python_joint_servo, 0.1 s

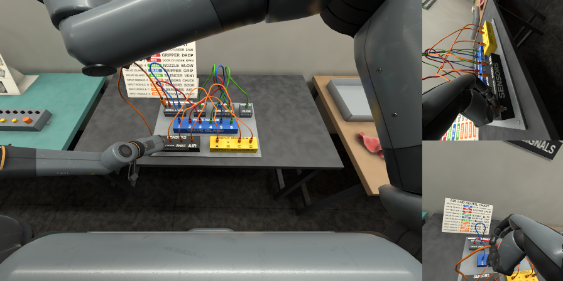R joints 118 21 -88 96 75 -80 135, 533 209 456, 16 31 -94, 90 -43 1, 0, tips 17 37 107, 24 51 109, 6 45 63, -14 42 56. L joints 54 78 -108 107 -45 -22 80, 495 245 79, 50 28 -82, -46 89 2, 4, tips 16 -36 123, 24 -52 124, 6 -59 125, -13 -51 121. Torso joints 773. Base. Head 0 57. Camera 119 0 714, 54 0 -84, 0 -100 0
right.servo_j([2.057, 0.375, -1.536, 1.674, 1.302, -1.402, 2.350])
right.gripper.move(0.000)
right.move_thumb(0.017, 0.037, 0.107)
right.move_index(0.024, 0.051, 0.109)
right.move_middle(0.006, 0.045, 0.063)
right.move_ring(-0.014, 0.042, 0.056)
left.servo_j([0.949, 1.365, -1.892, 1.869, -0.782, -0.391, 1.403])
left.gripper.move(0.004)
left.move_thumb(0.016, -0.036, 0.123)
left.move_index(0.024, -0.052, 0.124)
left.move_middle(0.006, -0.059, 0.125)
left.move_ring(-0.013, -0.051, 0.121)
torso.move(0.773)
base.move(0.000, 0.000, 0.000)
head.move(-0.001, 0.999)

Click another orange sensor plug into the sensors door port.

right.servo_j([2.057, 0.374, -1.536, 1.672, 1.302, -1.402, 2.349])
right.move_thumb(0.018, 0.043, 0.105)
right.move_index(0.023, 0.045, 0.105)
right.move_ring(-0.013, 0.042, 0.056)
left.servo_j([0.948, 1.363, -1.890, 1.866, -0.784, -0.390, 1.404])
left.gripper.move(0.000)
left.move_thumb(0.021, -0.066, 0.109)
left.move_index(0.023, -0.036, 0.116)
left.move_middle(0.006, -0.045, 0.118)
left.move_ring(-0.013, -0.050, 0.121)
